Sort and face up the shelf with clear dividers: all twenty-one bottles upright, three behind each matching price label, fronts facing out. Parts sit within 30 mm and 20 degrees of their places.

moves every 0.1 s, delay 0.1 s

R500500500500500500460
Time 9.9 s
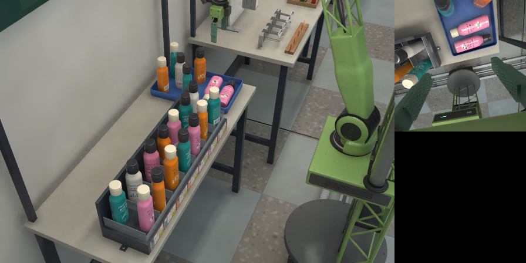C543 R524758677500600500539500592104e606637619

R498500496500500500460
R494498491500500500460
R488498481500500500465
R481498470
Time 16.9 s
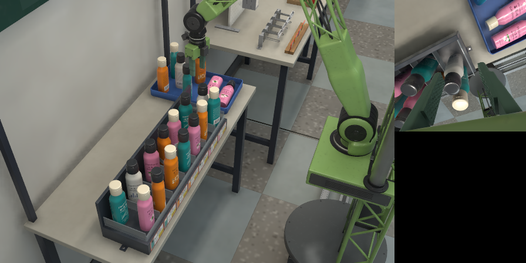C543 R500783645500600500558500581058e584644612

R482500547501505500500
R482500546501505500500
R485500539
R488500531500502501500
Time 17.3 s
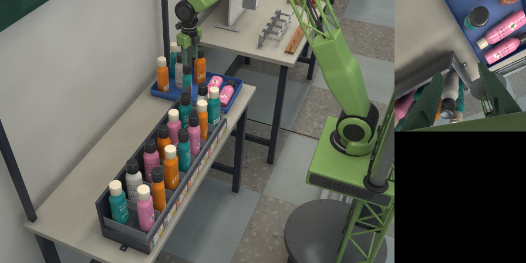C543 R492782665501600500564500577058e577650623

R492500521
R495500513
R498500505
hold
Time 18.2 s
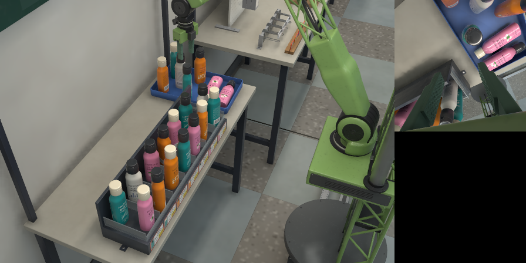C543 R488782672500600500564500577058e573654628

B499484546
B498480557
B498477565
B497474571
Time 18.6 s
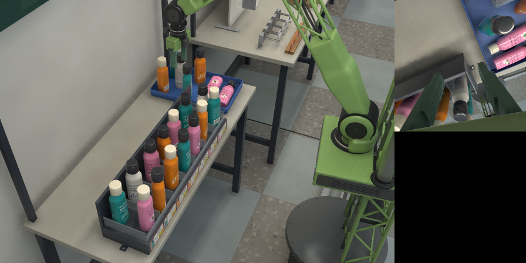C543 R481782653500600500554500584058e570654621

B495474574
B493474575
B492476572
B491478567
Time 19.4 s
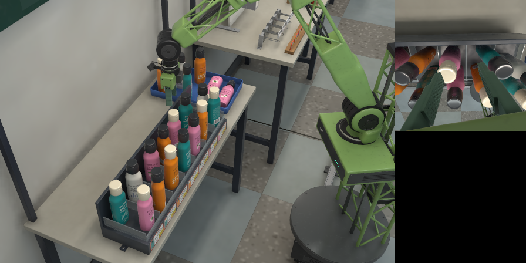C543 R477782591500600500517500599058e573654596

B498498511
hold
hold
hold
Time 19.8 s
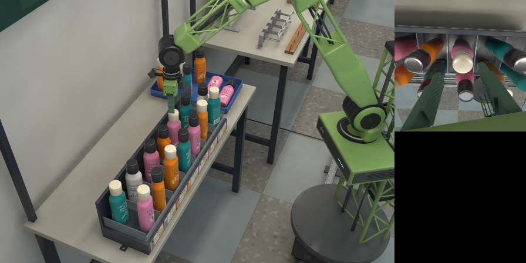C543 R479782583500600500512500599058e574654593

hold
R500507501
R501516503
R500525503
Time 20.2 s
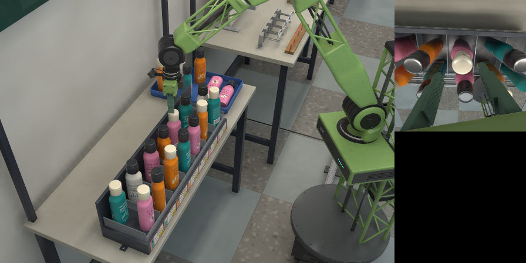C543 R479783584500600500512500599058e573654593

R501529502
R500525500
R500516500
R500507500
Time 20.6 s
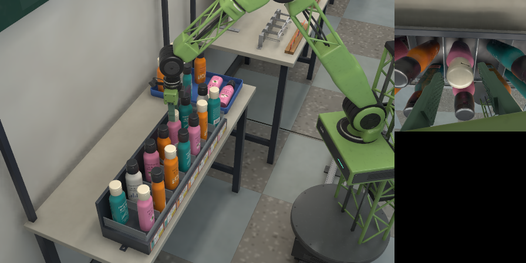C543 R479794585500600500512500599058e568658593

hold
hold
R500500500500500500472
hold
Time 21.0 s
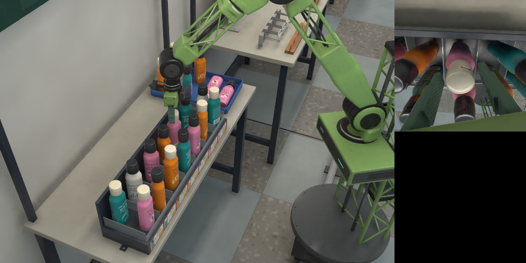C543 R479796585500600500512500599058e567659593

hold
hold
hold
hold
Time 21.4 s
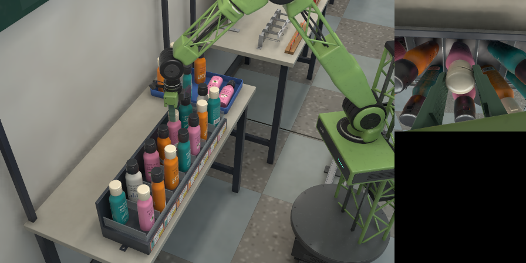C543 R479796585500600500512500599040e567659593

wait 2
R500492500500501500500
R500482500500503500500
R501466500500512500500
R500456500500522500500
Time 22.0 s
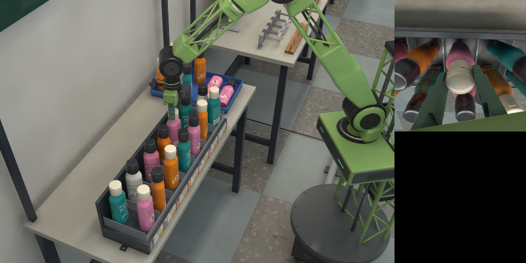C543 R479791585500600500516500599040e571656593

R500455501500532501500
R500460501500538501500
R501463503500541500500
R502464504500541500500
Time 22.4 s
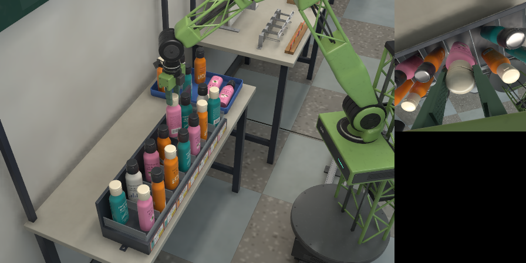C543 R479775585500600500555500583040e577651594

R502465506500541500500
R503465508500541500500
R503466511500542500500
R504467513500543501500
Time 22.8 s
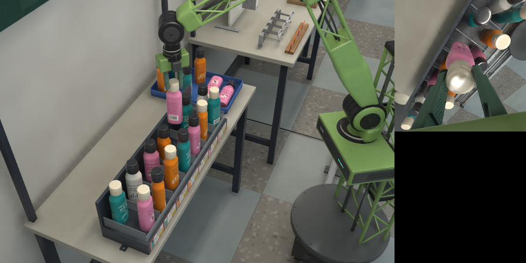C543 R480760588500600500593500536040e584647596

R505468516500543501500
R508470521500544500500
R509473526500545500500
R510478530500546500500
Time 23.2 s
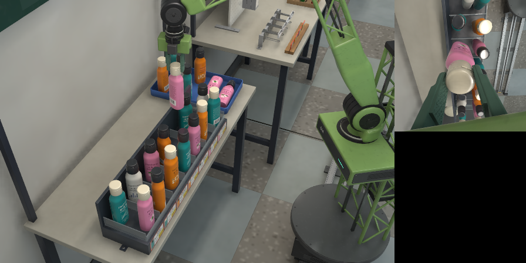C543 R482747595500600500596500472040e591644599

R512485534500545500500
R512492536500545500500
R514497540500542500500
R516501546500534500500
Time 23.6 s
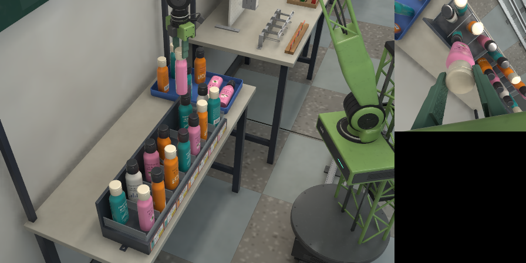C543 R487740609500600500557500418040e597641605

R516509547500523500500
R515520541501511500500
R511534530
R505547515
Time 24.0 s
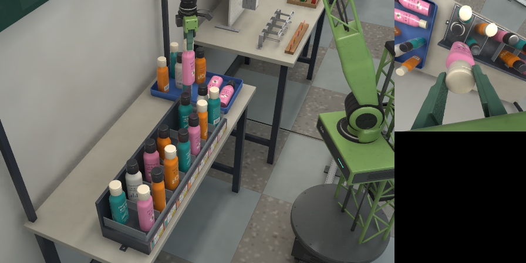C543 R493744628499600500524500403040e600640612

R502553505
R500556500
R500555500
R500555500
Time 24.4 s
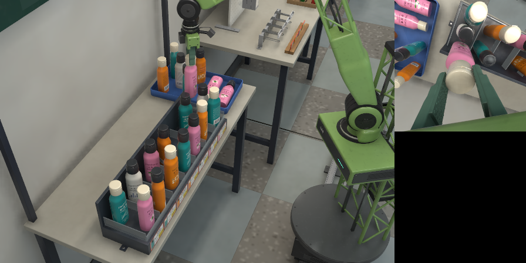C543 R495767632500600501524501403040e592643615

R500551500
R501544499
R501534499
R500522500
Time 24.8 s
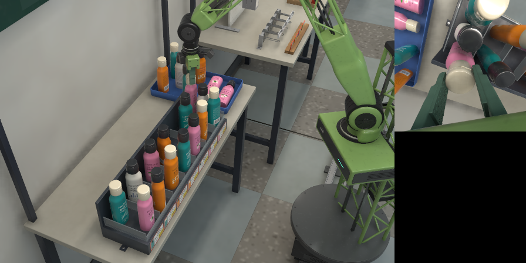C543 R495789632500600501524501403040e581650617

R500512500
R500504500
hold
hold
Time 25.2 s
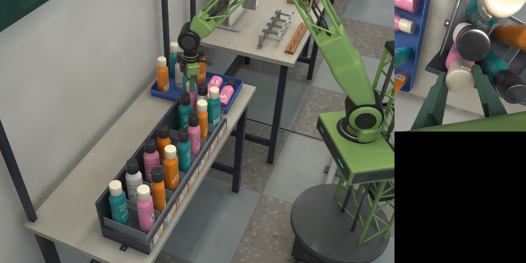C543 R495796632500600501524501403040e577653618

R500499500500500500518
hold
hold
hold
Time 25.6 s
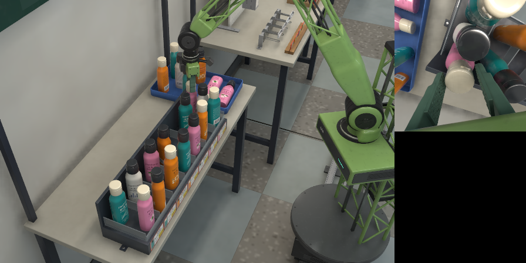C543 R495796632500600501524501403056e577652618

hold
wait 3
R500493500
R500485500
R500476499
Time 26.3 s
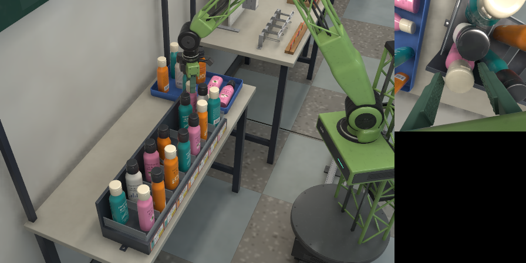C543 R495795632500600501524501403058e577652618

R499474497
R494479486
R488486473
R483493461500498500500
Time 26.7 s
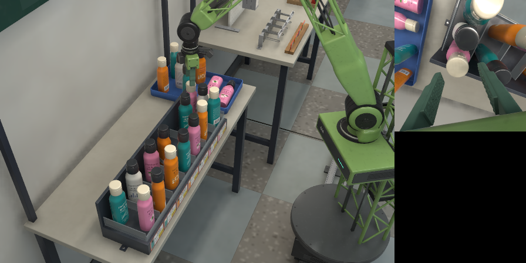C543 R494785630500600501524501403058e582649616

R480496453500495500500
R478497449499490500500
R478498449499485500500
R478499450500482500500
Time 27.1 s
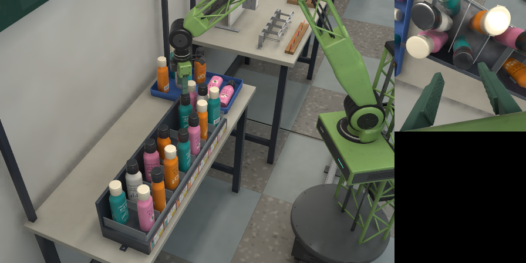C543 R486783610500600500532500405058e579651606

R478500449500479500500
R478500449500478500500
R479499450499478500500
R478500450499478500500
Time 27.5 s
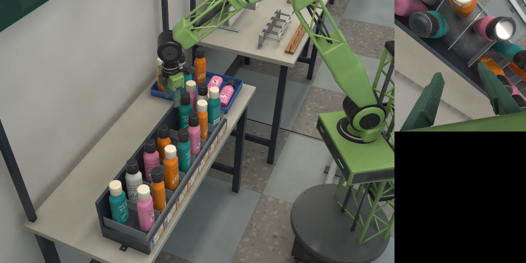C543 R477782589500600501558501419058e572655595

R478500450500478500500
R478501449500478500500
R478501449499478501500
R478500450499478501500
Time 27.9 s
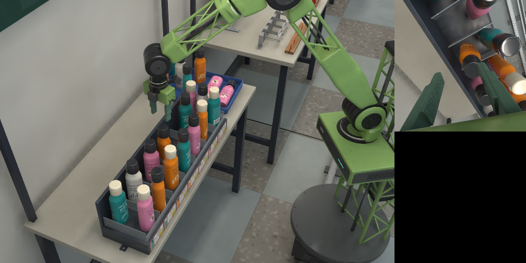C543 R467782566501600501582500443058e565661584

R478500450500478500500
R478501450500478500500
R478501450499478500500
R479501450499481500500
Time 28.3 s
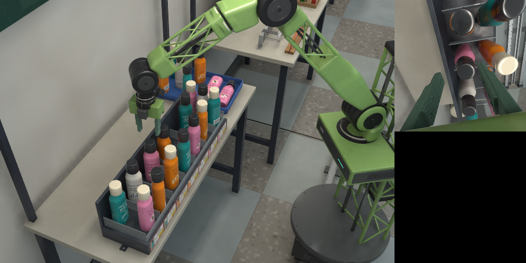C543 R458782545500600501596500473058e558669572

R479502451500484500500
R482502457500489501500
R485502466499494501500
R489502477
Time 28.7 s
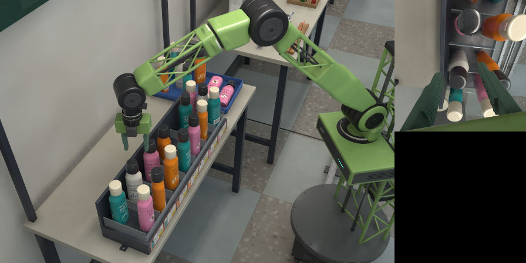C543 R449783522500600500600500498058e550680558

R493503486
R498501494500500500500
R500501498
hold
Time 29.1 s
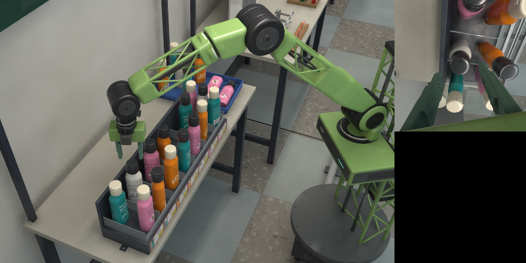C543 R447784517500600500600500499058e549683556

R500500500
R500501500
R500506500
R500514500
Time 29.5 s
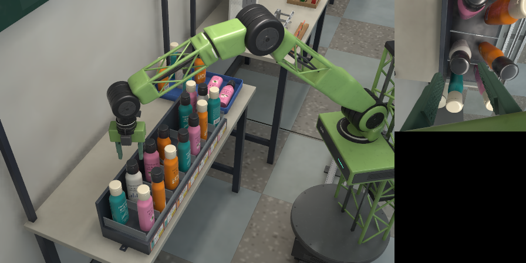C543 R447785517500600500600500499058e548683556

R500522500
R500526500
R500522500
R500515501
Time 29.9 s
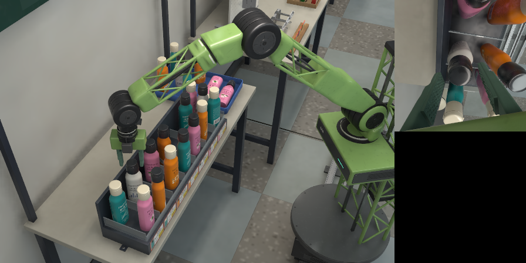C543 R447794517500600500600500499058e546685555

hold
R500502500
R500500499500500500472
hold
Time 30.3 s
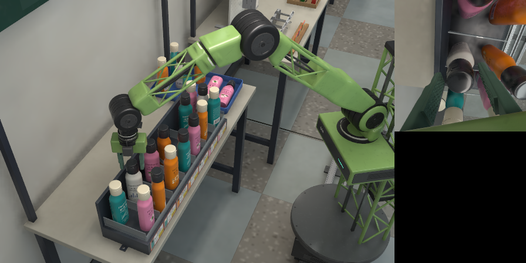C543 R447796517500600500600500499058e545686555

hold
hold
hold
hold
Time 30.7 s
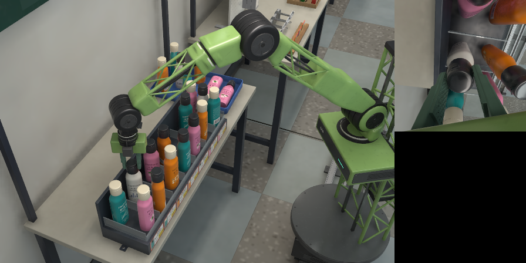C543 R447796517500600500600500499039e545687555

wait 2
R500492500
R500483501
R501467501500499500500
R501455502500497501500
R502447503500495501500
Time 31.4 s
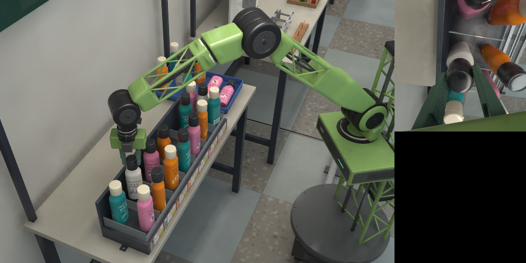C543 R447790517500600500600500499039e547684556

R502444506500493500500
R503445509500491500500
R505446512500489500500
R507447516500488500500
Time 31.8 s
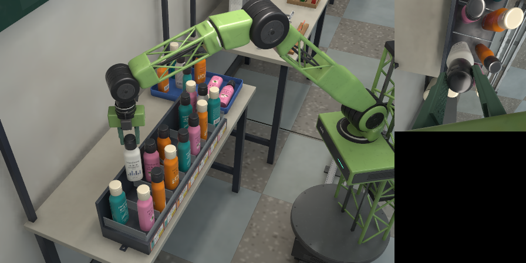C543 R448763520500600500599500512039e555675560

R508450520500487500500
R511455527500487500500
R514460534500488501500
R517472541500488500500
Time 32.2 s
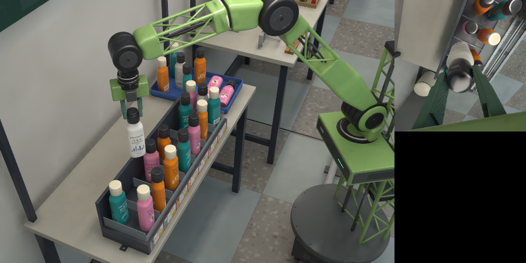C543 R451745528500600500596500528039e560669565

R520482546500487500500
R520492549500487500500
R521496551500487500500
R521499551500487500500
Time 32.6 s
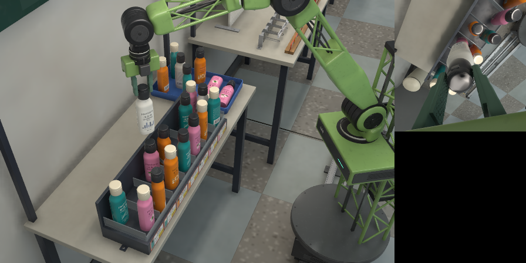C543 R459737548499600500589501546039e570658577

R521502550500488499500
R521509548500488499500
R520518546500487500500
R517528540501487500500
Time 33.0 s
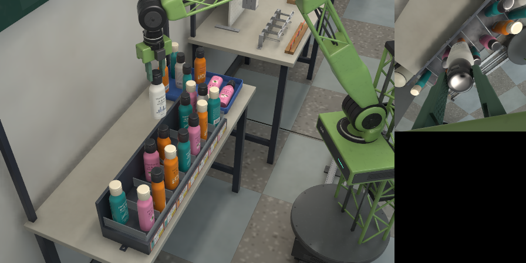C543 R468739569500600499579500562039e579651588

R514536534501487500500
R510545524500488499500
R507549516500488499500
R503553508500489500500
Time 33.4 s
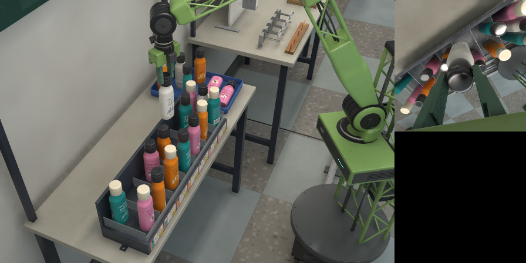C543 R474757585500600499563501577039e580650595

R502553502500491500500
R501552500500494500500
R500551500500496499500
R500545500500498499500
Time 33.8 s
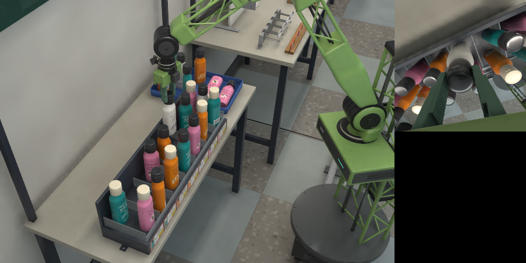C543 R475778586499600500554501584039e573654595

R500536500500499500500
R501524500
R501513500
R501505500
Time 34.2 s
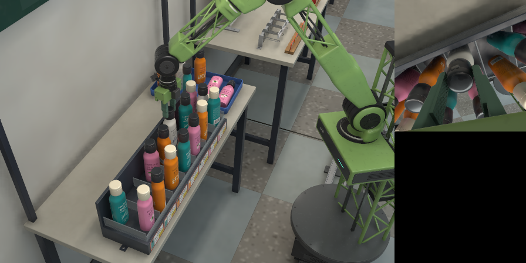C543 R475795586500600500552501585039e565660594

hold
R500499500
hold
R500500500500500500519
hold
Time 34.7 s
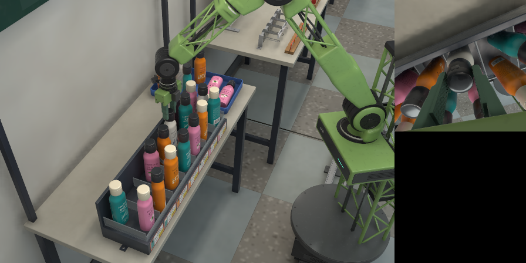C543 R475796586500600500552501585039e565660594

hold
hold
hold
hold
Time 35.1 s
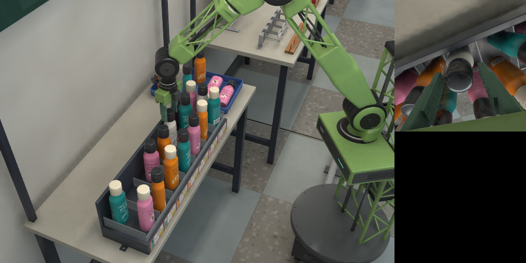C543 R475796586500600500552501585058e565660594

R500493500
R500484499
R500476499
R498473497
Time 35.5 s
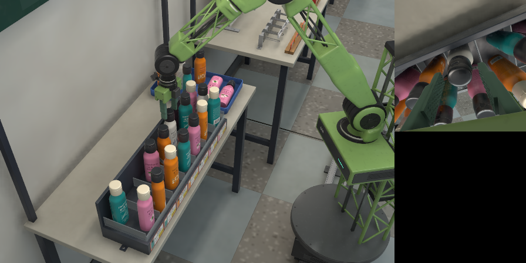C543 R475792586500600500552501585058e566659594

R493478486
R489487472500499500500
R483494460
R480495453500499500500
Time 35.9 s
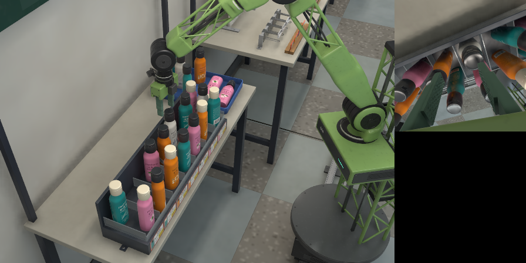C543 R470784575500600500552501586058e567659589

R478497449500499500500
R478499448500499500500
R478499449500499500500
R479499449500498500500
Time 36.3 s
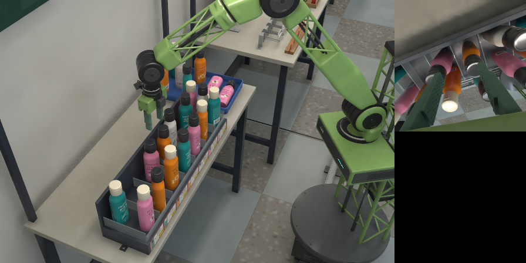C543 R462782556500600500550500586058e563664580

R478500449
R478500449
R478500449499499500500
R478501449499498501500
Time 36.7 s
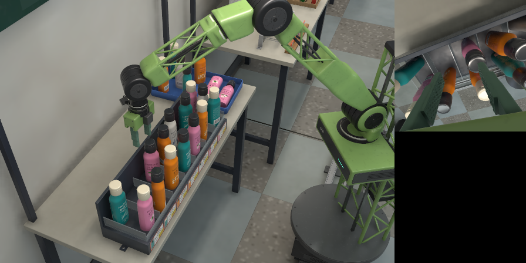C543 R453782534500600500549500587058e555672567

R478501449500498501500
R479501449
R479502450500499500500
R479502451
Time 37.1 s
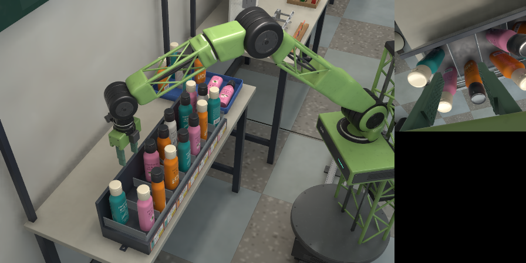C543 R444782512500600500547500588058e548684555

R482502457
R485503465
R490502477
R494503485
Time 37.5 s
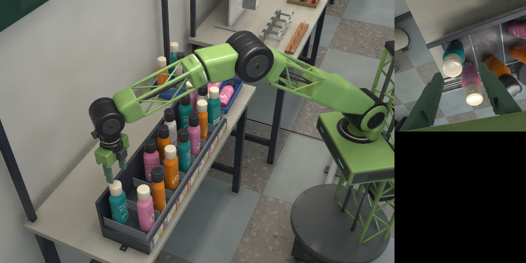C543 R437783494500600500547500589058e541698543

R497502494
hold
hold
hold
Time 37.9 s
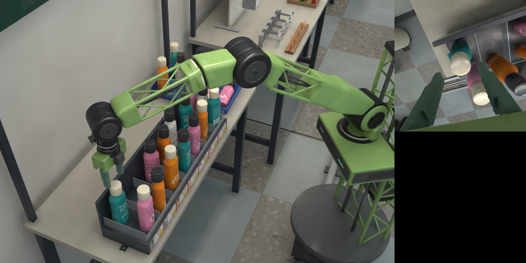C543 R436784492500600500546500589058e539702541

R500506500
R500514500
R500523500
R500527500
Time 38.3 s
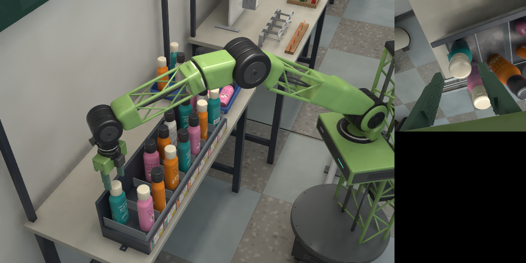C543 R436789492500600500546500589058e538703540

R500522500
R500514500
R500506500
hold
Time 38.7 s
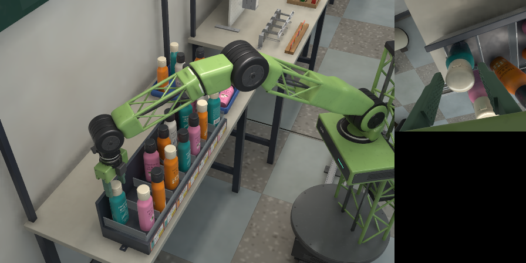C543 R436796492500600500546500589058e537705540

hold
R500500500500499500472
R500500500
hold
